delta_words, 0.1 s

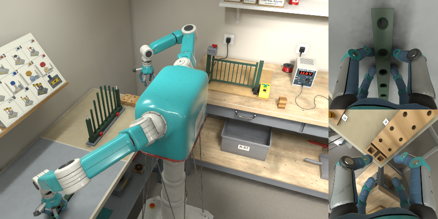R -116 933 1580, -1 100 1, 35 0 94, 55, tips 0 -34 123, 34 0 123, 0 34 123, -35 0 123. L -502 1119 750, 1 100 0, -90 1 -43, 39, tips 0 26 123, 27 0 123, 0 -26 123, -26 0 123. Base. Camera 1132, -1 59 81, 100 1 0

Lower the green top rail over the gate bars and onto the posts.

R right 0 close 1t500500500i500500500m500500500r500500500 L left 1 up 12 close 18t500485494i480500491m500520491r520500491 B500500500
